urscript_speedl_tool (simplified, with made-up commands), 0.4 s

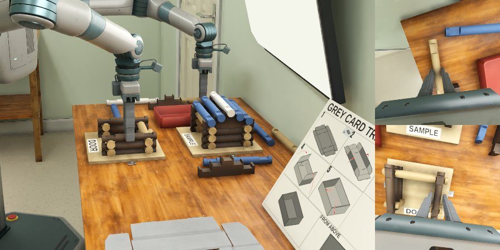R -158 551 1484, 0 100 0, 23 0 -97, 34. L 71 601 2026, 0 100 -1, 10 -1 -100, 23. Base. Camera 620, 1 33 94, 100 -2 0

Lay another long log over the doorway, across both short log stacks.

right: speedl(in_tool([0.014, 0.002, -0.064, 0.00, -0.01, 0.00]), a=5)
right: rq_move(188)
left: speedl(in_tool([-0.004, 0.004, -0.026, 0.01, 0.00, 0.03]), a=5)
left: rq_move(255)
set_base([0.000, 0.000, 0.000])
